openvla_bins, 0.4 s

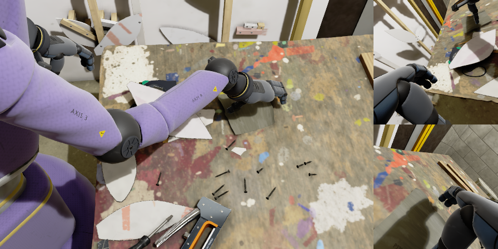R 172 -48 1045, 6 53 85, 97 -24 8, 83, tips 17 -27 94, 26 107 97, 7 107 97. L -261 -111 942, -7 62 78, -64 57 -51, 83, tips 17 11 104, 26 -92 107, 7 -92 107. Camera 881, -1 -54 -84

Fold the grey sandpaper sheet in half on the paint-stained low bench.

130 136 141 128 129 128 255 128 128 129 128 127 129 128 127 129 128 128 128 128 128 128 255 128 128 128 128 128 128 128 128 128
